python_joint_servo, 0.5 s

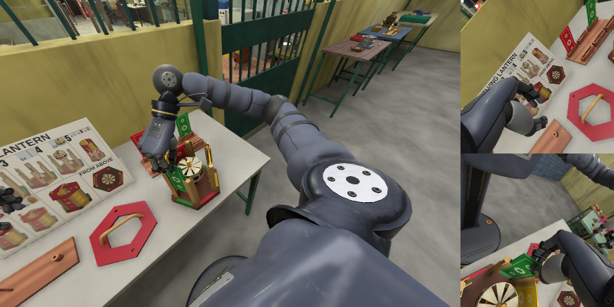R joints 74 42 -61 106 115 -88 -55, 419 -98 241, 1 5 -100, -51 86 3, 0, tips 15 39 124, 23 54 125, 6 54 125, -10 43 56, -22 42 51. L joints 102 65 -88 121 78 -69 40, 500 219 273, -1 0 -100, -94 34 0, 24, tips 15 -27 124, 23 -66 126, 6 -66 125, -10 -40 66, -22 -39 59. Torso joints 647. Base. Camera 108 -53 595, 49 -44 -75, -66 -75 0
right.servo_j([1.294, 0.727, -1.064, 1.851, 2.012, -1.532, -0.968])
right.gripper.move(0.000)
right.move_thumb(0.015, 0.039, 0.124)
right.move_index(0.023, 0.054, 0.125)
right.move_middle(0.006, 0.054, 0.125)
right.move_ring(-0.010, 0.043, 0.056)
right.move_little(-0.022, 0.042, 0.051)
left.servo_j([1.775, 1.135, -1.535, 2.111, 1.367, -1.201, 0.693])
left.gripper.move(0.024)
left.move_thumb(0.015, -0.027, 0.124)
left.move_index(0.023, -0.066, 0.126)
left.move_middle(0.006, -0.066, 0.125)
left.move_ring(-0.010, -0.040, 0.066)
left.move_little(-0.022, -0.039, 0.059)
torso.move(0.647)
base.move(0.000, 0.000, 0.000)

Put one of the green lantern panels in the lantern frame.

right.servo_j([1.188, 0.749, -1.132, 1.859, 1.924, -1.443, -1.058])
right.move_thumb(0.015, 0.047, 0.121)
right.move_index(0.023, 0.049, 0.123)
right.move_middle(0.005, 0.049, 0.122)
right.move_ring(-0.011, 0.042, 0.056)
right.move_little(-0.021, 0.042, 0.052)
left.servo_j([1.774, 1.136, -1.536, 2.111, 1.366, -1.201, 0.693])
left.move_index(0.023, -0.067, 0.126)
left.move_little(-0.021, -0.039, 0.059)
